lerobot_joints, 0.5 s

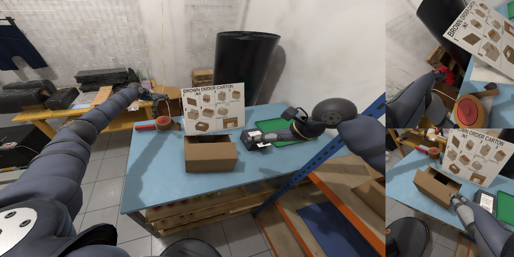R joints 71 48 -60 111 90 -88 39, 448 -136 1012, -49 11 -87, 80 46 -39, 30, tips 56 104 74, 27 144 97, 4 153 102, -18 145 97, -40 122 85. L joints 69 47 -61 53 83 -48 -17, 730 417 930, 14 -4 -99, -96 24 -15, 96, tips 15 29 113, 21 -122 114, 4 -123 115, -13 -123 111, -29 -119 90. Torso joints 681. Base. Head 17 43. Camera 129 25 1398, 70 22 -68, 30 -96 0
{"right_j1.pos": 71.1, "right_j2.pos": 48.1, "right_j3.pos": -59.5, "right_j4.pos": 110.9, "right_j5.pos": 90.3, "right_j6.pos": -88.0, "right_j7.pos": 39.3, "right_grip.pos": 31, "right_thumb_x.pos": 55.7, "right_thumb_y.pos": 103.7, "right_thumb_z.pos": 74.2, "right_index_x.pos": 26.7, "right_index_y.pos": 143.7, "right_index_z.pos": 96.7, "right_middle_x.pos": 4.3, "right_middle_y.pos": 153.0, "right_middle_z.pos": 102.5, "right_ring_x.pos": -17.9, "right_ring_y.pos": 145.1, "right_ring_z.pos": 97.3, "right_little_x.pos": -40.0, "right_little_y.pos": 122.4, "right_little_z.pos": 84.9, "left_j1.pos": 68.9, "left_j2.pos": 47.0, "left_j3.pos": -60.9, "left_j4.pos": 52.7, "left_j5.pos": 82.7, "left_j6.pos": -47.6, "left_j7.pos": -17.0, "left_grip.pos": 100, "left_thumb_x.pos": 15.0, "left_thumb_y.pos": 29.1, "left_thumb_z.pos": 112.7, "left_index_x.pos": 20.7, "left_index_y.pos": -122.0, "left_index_z.pos": 113.7, "left_middle_x.pos": 4.0, "left_middle_y.pos": -122.5, "left_middle_z.pos": 114.9, "left_ring_x.pos": -12.7, "left_ring_y.pos": -123.4, "left_ring_z.pos": 111.1, "left_little_x.pos": -28.9, "left_little_y.pos": -119.0, "left_little_z.pos": 90.2, "t1.pos": 681.4, "forward.pos": 0.0, "left.pos": 0.0, "turn_left.pos": 0.0, "pan.pos": 17.2, "tilt.pos": 42.9}

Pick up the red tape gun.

{"right_j1.pos": 71.1, "right_j2.pos": 48.1, "right_j3.pos": -59.5, "right_j4.pos": 110.9, "right_j5.pos": 90.3, "right_j6.pos": -88.0, "right_j7.pos": 39.2, "right_grip.pos": 31, "right_thumb_x.pos": 55.6, "right_thumb_y.pos": 103.8, "right_thumb_z.pos": 74.7, "right_index_x.pos": 26.8, "right_index_y.pos": 143.2, "right_index_z.pos": 97.1, "right_middle_x.pos": 3.9, "right_middle_y.pos": 153.0, "right_middle_z.pos": 102.8, "right_ring_x.pos": -17.7, "right_ring_y.pos": 144.4, "right_ring_z.pos": 98.0, "right_little_x.pos": -39.7, "right_little_y.pos": 122.4, "right_little_z.pos": 85.3, "left_j1.pos": 66.0, "left_j2.pos": 46.1, "left_j3.pos": -63.1, "left_j4.pos": 51.1, "left_j5.pos": 83.6, "left_j6.pos": -42.3, "left_j7.pos": -16.8, "left_grip.pos": 100, "left_thumb_x.pos": 15.0, "left_thumb_y.pos": 29.0, "left_thumb_z.pos": 112.6, "left_index_x.pos": 20.7, "left_index_y.pos": -122.0, "left_index_z.pos": 113.7, "left_middle_x.pos": 4.2, "left_middle_y.pos": -122.3, "left_middle_z.pos": 114.3, "left_ring_x.pos": -12.8, "left_ring_y.pos": -124.0, "left_ring_z.pos": 110.5, "left_little_x.pos": -28.8, "left_little_y.pos": -119.0, "left_little_z.pos": 90.1, "t1.pos": 681.5, "forward.pos": 0.3, "left.pos": 0.0, "turn_left.pos": 0.0, "pan.pos": 17.1, "tilt.pos": 42.9}
